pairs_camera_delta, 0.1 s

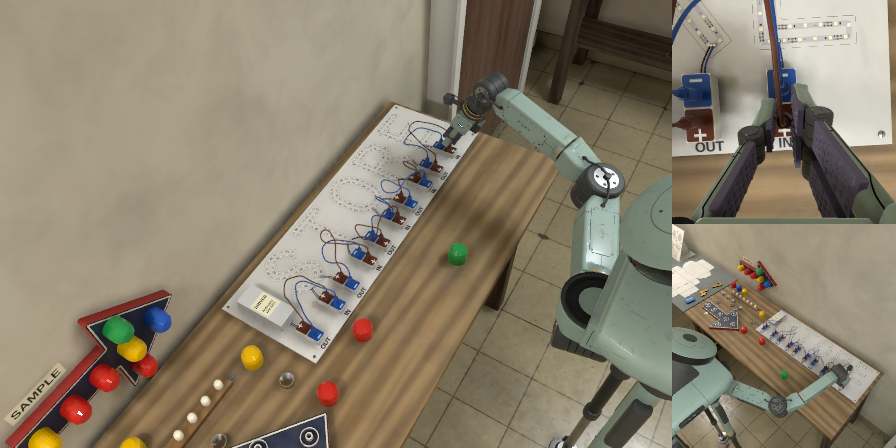R 329 -246 1743, -26 39 88, 60 -65 47, 11. Base. Camera 2102, -8 -62 -78

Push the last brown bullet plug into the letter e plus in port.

position x=-1 y=+0 z=+0 rotation rx=-1.6 ry=+3.7 rz=+0.0 grip=-2 | base forward=+0 left=+0 turn_left=+0.0
